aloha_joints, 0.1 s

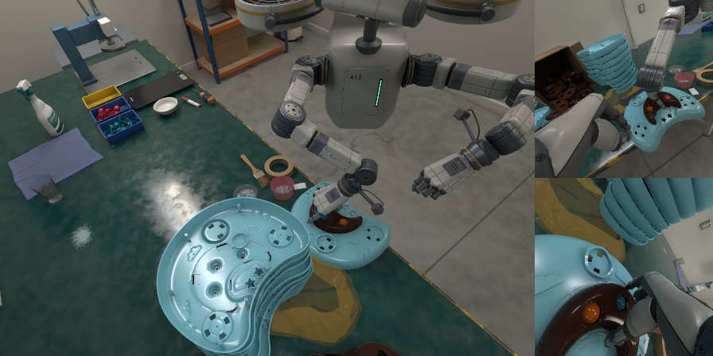R joints 93 12 -116 87 78 -101 127, 434 -109 47, -26 -14 -96, 54 -84 -2, 63, tips 15 -6 125, 15 100 126, 6 45 63, -10 43 56, -22 41 51. L joints 96 61 -88 97 -55 59 159, 447 131 221, -16 -29 -94, -58 80 -15, 0, tips 15 -39 124, 17 -51 125, 6 -44 69, -10 -41 61, -21 -40 55. Torso joints 520. Camera 1032 -115 904, -64 -18 -74, -15 98 -10
[1.670, 1.071, -1.542, 1.684, -0.956, 1.024, 2.772, 0.00, 0.015, -0.039, 0.124, 0.017, -0.051, 0.125, 0.006, -0.044, 0.069, -0.010, -0.041, 0.061, -0.021, -0.040, 0.055, 1.628, 0.202, -2.018, 1.515, 1.356, -1.761, 2.221, 0.66, 0.015, -0.006, 0.125, 0.015, 0.100, 0.126, 0.006, 0.045, 0.063, -0.010, 0.043, 0.056, -0.022, 0.041, 0.051, 0.520]

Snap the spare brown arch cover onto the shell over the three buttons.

[1.670, 1.071, -1.542, 1.684, -0.956, 1.024, 2.772, 0.00, 0.015, -0.043, 0.123, 0.018, -0.048, 0.124, 0.007, -0.044, 0.068, -0.011, -0.041, 0.060, -0.021, -0.040, 0.055, 1.628, 0.201, -2.019, 1.515, 1.356, -1.761, 2.222, 0.74, 0.015, -0.012, 0.123, 0.015, 0.106, 0.124, 0.006, 0.042, 0.071, -0.010, 0.041, 0.062, -0.021, 0.040, 0.056, 0.520]
